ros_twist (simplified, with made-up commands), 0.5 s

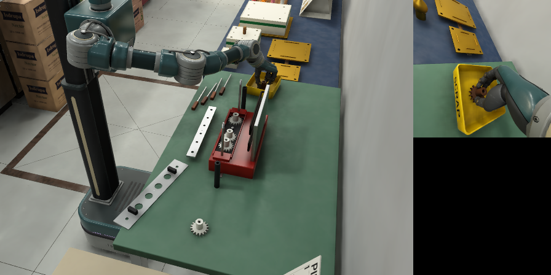R 597 295 28, 1 -1 -100, 72 70 0, 23, tips 14 26 125, 25 62 126, 6 65 125, -10 43 57, -22 41 52. Base. Camera 733 -1131 918, -20 74 -65, 96 27 1

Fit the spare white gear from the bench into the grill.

twist: {linear: {x: -0.003, y: -0.046, z: 0.140}, angular: {x: 0.00, y: 0.00, z: -0.09}}
gripper: {position: 0.046}
thumb: {thumb_x: 0.000, thumb_y: -0.011, thumb_z: 0.000}
index: {index_x: -0.002, index_y: 0.017, index_z: -0.002}
middle: {middle_x: 0.000, middle_y: 0.014, middle_z: 0.000}
ring: {ring_x: 0.000, ring_y: -0.006, ring_z: 0.013}
little: {little_x: 0.002, little_y: -0.004, little_z: 0.007}
cmd_vel: {linear: {x: 0.000, y: 0.000}, angular: {z: 0.000}}
